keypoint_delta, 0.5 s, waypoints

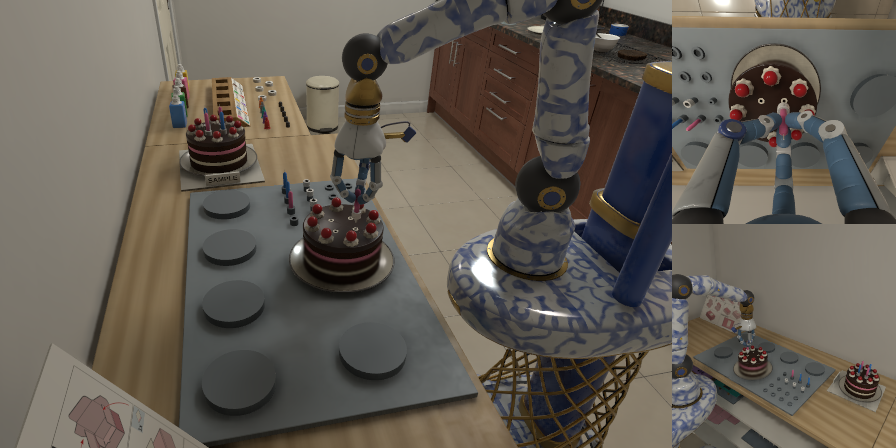R 50 461 804, 0 100 0, -29 0 -96, 6, tips 0 -11 146, 10 5 146, -9 5 146. Base. Camera 645, 1 55 84, 100 -2 0

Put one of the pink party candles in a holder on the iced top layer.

R498512500501501493504501504t500505497i496497498m506496496 B500500500
